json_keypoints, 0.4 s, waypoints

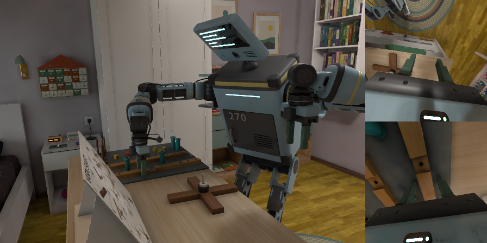R 536 -263 24, -1 -2 -100, 38 93 -2, 52. L 379 331 223, 1 0 -100, 49 87 0, 52. Base. Camera 1213 634 482, -71 -67 -22, -68 73 -3
{"right": {"points": [536.6, -261.3, 143.9, 521.9, -296.7, 24.7, 549.2, -230.0, 23.3]}, "left": {"points": [378.2, 331.2, 342.6, 396.3, 362.3, 222.7, 361.6, 299.8, 222.6]}, "base": [0.0, 0.0, 0.000]}

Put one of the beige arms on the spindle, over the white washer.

{"right": {"points": [536.6, -261.4, 143.9, 527.4, -283.4, 24.4, 543.7, -243.5, 23.6]}, "left": {"points": [379.1, 330.4, 342.4, 397.3, 361.7, 222.5, 362.5, 299.1, 222.3]}, "base": [-0.1, 0.3, 0.000]}
